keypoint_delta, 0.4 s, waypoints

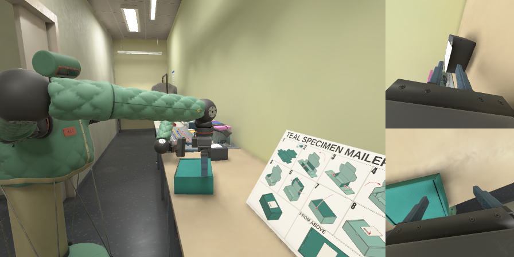R 39 277 753, 0 100 0, -2 0 -100, 108. L 20 329 1232, 97 9 21, -9 100 -2, 30. Base. Camera 404, 0 17 99, 100 1 0

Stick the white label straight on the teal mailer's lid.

R500500499499499460501499540 L509500501500500500499500500 B500500500
